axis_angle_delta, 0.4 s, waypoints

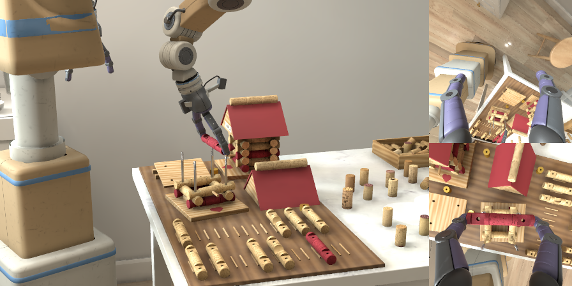R 373 -187 163, 36 -8 -93, -22 -98 0, 113, tips 0 -65 147, 0 65 147. L 299 302 270, 0 0 -100, 98 17 0, 126, tips 0 75 146, 0 -74 147. Base. Camera -611 -1517 658, 57 77 -29, 80 -60 -1

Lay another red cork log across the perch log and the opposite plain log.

right position: 0.9 -0.4 -1.4; gripper: 9.9; thumb: 0.0 3.7 0.0; index: 0.0 -5.8 -0.5
left position: 0.0 0.1 0.0; rotation: 0.99 0.13 0.03 0.1
base: 0.0 0.0 0.0
